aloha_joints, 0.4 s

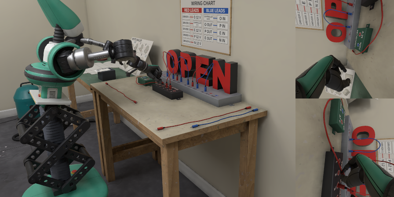R joints 117 39 -119 106 34 -55 37, 637 -143 68, 47 -48 -73, 73 68 2, 0, tips 14 37 124, 16 58 125, 6 45 63, -10 43 56, -22 42 51. L joints 112 48 -100 122 38 -94 43, 547 204 143, 22 67 -71, -96 28 -3, 11, tips 15 -29 124, 15 -66 126, 6 -44 74, -10 -40 66, -22 -39 60. Torso joints 177. Base. Camera -259 -1800 578, 41 86 -31, 89 -45 -6
[1.956, 0.840, -1.748, 2.138, 0.666, -1.647, 0.748, 0.12, 0.015, -0.029, 0.124, 0.015, -0.066, 0.126, 0.006, -0.044, 0.074, -0.010, -0.040, 0.066, -0.022, -0.039, 0.060, 2.039, 0.689, -2.072, 1.853, 0.602, -0.955, 0.647, 0.00, 0.014, 0.037, 0.124, 0.016, 0.058, 0.125, 0.006, 0.045, 0.063, -0.010, 0.043, 0.056, -0.022, 0.042, 0.051, 0.177, 0.000, 0.000, 0.000]

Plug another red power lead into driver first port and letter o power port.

[1.948, 0.837, -1.753, 2.133, 0.661, -1.643, 0.751, 0.12, 0.015, -0.029, 0.124, 0.015, -0.066, 0.126, 0.006, -0.044, 0.074, -0.010, -0.040, 0.065, -0.021, -0.039, 0.059, 2.161, 0.828, -2.007, 2.035, 0.911, -1.012, 0.596, 0.00, 0.015, 0.044, 0.121, 0.017, 0.050, 0.122, 0.006, 0.045, 0.064, -0.011, 0.043, 0.056, -0.021, 0.041, 0.051, 0.180, 0.000, 0.000, 0.000]
